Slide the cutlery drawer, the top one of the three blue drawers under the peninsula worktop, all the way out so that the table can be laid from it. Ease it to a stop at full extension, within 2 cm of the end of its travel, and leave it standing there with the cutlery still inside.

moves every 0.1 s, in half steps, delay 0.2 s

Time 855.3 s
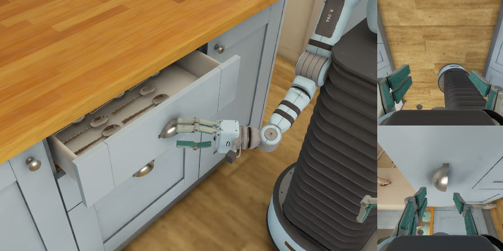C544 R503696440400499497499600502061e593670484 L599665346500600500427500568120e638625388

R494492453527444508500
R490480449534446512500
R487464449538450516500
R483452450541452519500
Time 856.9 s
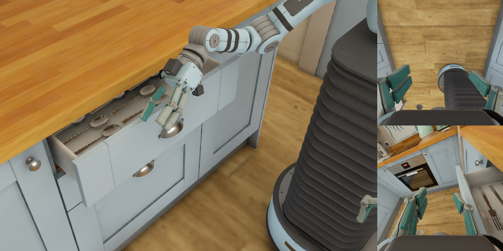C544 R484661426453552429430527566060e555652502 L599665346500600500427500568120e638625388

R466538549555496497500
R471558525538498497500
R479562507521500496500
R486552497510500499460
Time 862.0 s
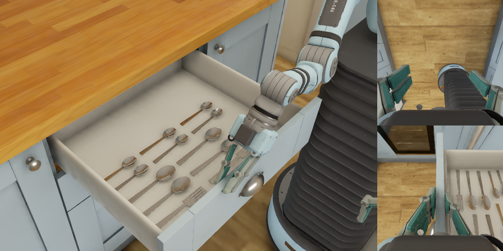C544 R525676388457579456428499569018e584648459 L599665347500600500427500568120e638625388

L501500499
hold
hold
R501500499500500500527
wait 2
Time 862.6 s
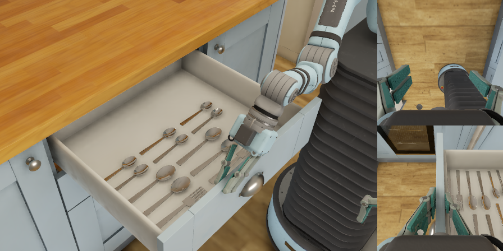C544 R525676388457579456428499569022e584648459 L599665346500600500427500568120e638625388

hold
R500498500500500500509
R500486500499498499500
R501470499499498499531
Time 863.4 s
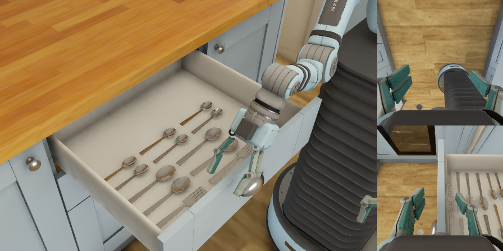C544 R526667387458579455427500568089e582645457 L599665346500600500427500568120e638625388

R500428500
R500450500
R500472500
hold
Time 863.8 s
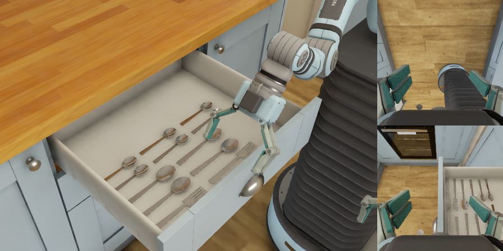C544 R525651387458579455427500568120e580637454 L599665346500600500427500568120e638625388

hold
hold
hold
hold
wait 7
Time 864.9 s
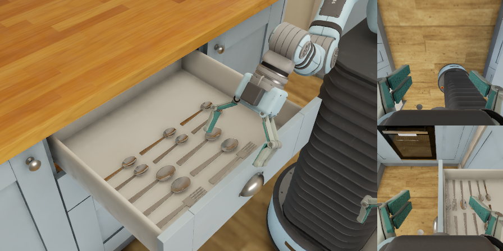C544 R525649387458579455427500568120e579637454 L599665346500600500427500568120e638625388

hold
hold
hold
hold
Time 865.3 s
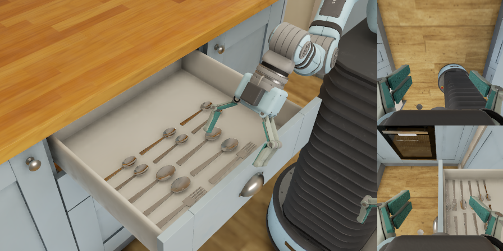C544 R525649387458579455427500568120e579637454 L599665346500600500427500568120e638625388

done
